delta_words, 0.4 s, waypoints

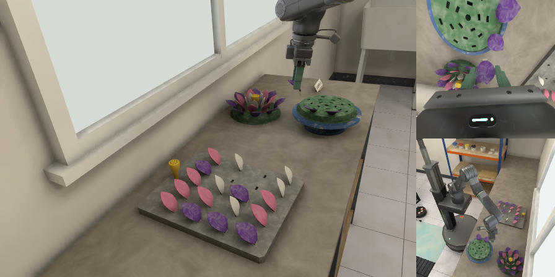R 248 373 959, -10 99 1, -15 0 -99, 43. Base. Camera 547, -4 50 87, 100 8 0

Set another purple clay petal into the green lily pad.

R right 27 down 41 away 30 ccw 1 close 6 B500500501
